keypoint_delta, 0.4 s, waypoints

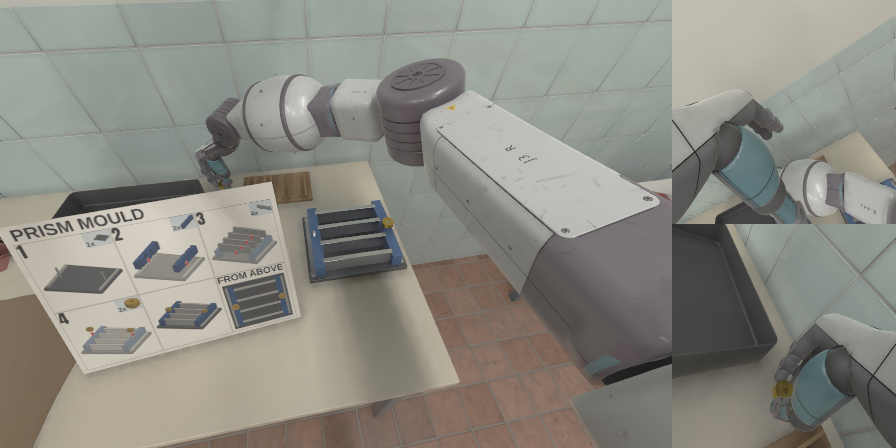R -352 530 633, 0 100 0, -82 0 57, 19, tips 21 37 153, 31 77 155, 6 74 154. L -36 -14 463, 0 100 0, 20 0 -98, 119, tips 22 14 152, 30 -130 154, 6 -130 154. Base. Head -11 49. Camera 575, 0 75 66, 100 0 0

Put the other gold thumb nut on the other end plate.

R527460496489501509510501487t503525492i499481493m501493497 L500500500 E500500
